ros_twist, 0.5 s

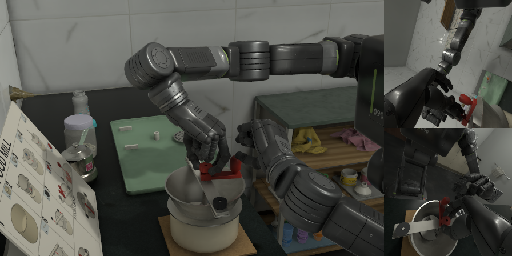R 522 21 173, 0 0 -100, -82 57 0, 17, tips 15 31 124, 24 63 125, 6 63 125, -10 43 56, -22 42 51. L 455 50 215, 38 -82 -43, 42 57 -71, 14, tips 15 -32 124, 24 -61 125, 6 -61 125, -10 -40 65, -21 -39 59. Base. Camera 739 738 589, -23 -88 -41, -97 26 -1

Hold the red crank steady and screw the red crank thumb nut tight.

right_twist: {linear: {x: 0.000, y: 0.000, z: 0.000}, angular: {x: 0.00, y: 0.00, z: 0.00}}
right_gripper: {position: 0.026}
right_thumb: {thumb_x: -0.001, thumb_y: -0.033, thumb_z: 0.007}
right_index: {index_x: 0.001, index_y: 0.023, index_z: 0.004}
right_middle: {middle_x: 0.000, middle_y: 0.022, middle_z: 0.005}
right_ring: {ring_x: 0.000, ring_y: 0.000, ring_z: 0.000}
right_little: {little_x: 0.000, little_y: 0.000, little_z: 0.000}
left_twist: {linear: {x: -0.001, y: 0.000, z: -0.056}, angular: {x: 0.00, y: 0.00, z: 0.00}}
left_gripper: {position: 0.014}
left_thumb: {thumb_x: 0.000, thumb_y: 0.000, thumb_z: 0.000}
left_index: {index_x: 0.000, index_y: 0.000, index_z: 0.000}
left_middle: {middle_x: 0.000, middle_y: 0.000, middle_z: 0.000}
left_ring: {ring_x: 0.000, ring_y: 0.000, ring_z: 0.000}
left_little: {little_x: 0.000, little_y: 0.000, little_z: 0.000}
cmd_vel: {linear: {x: 0.000, y: 0.000}, angular: {z: 0.000}}
